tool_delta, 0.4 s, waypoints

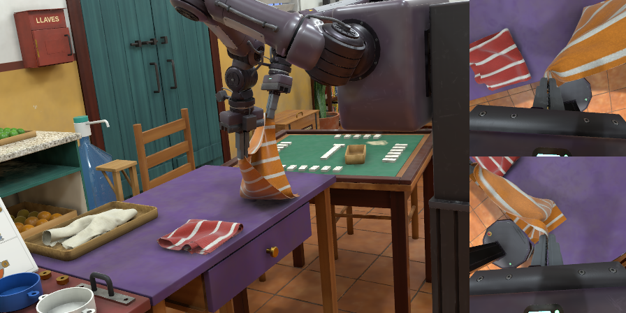R 76 293 1672, -32 92 -21, -40 8 92, 3. L -17 350 1442, -9 99 11, 83 1 55, 2. Base. Camera 1341, -3 24 97, 99 11 0

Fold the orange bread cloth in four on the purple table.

R492489467491499484499 L500501460501504529498
